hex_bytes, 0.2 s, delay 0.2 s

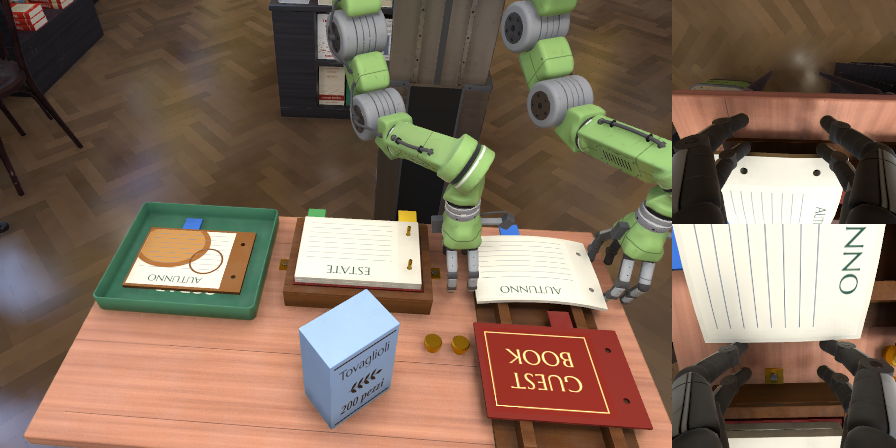R 237 730 634, 12 99 -1, -8 0 -100, 79, tips 18 -48 147, 18 48 147, -18 48 147, -18 -48 147. L 521 731 610, -12 99 1, -8 0 -100, 79, tips 18 48 146, 18 -48 146, -18 -48 147, -18 48 147. Base. Camera 1609, 0 69 72, 100 0 0

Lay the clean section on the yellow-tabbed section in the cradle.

8097FC7988008008005C77FD7F37F38008008008008008008008008007F28017978008008005EC800800800800800800800800800800800800800800800
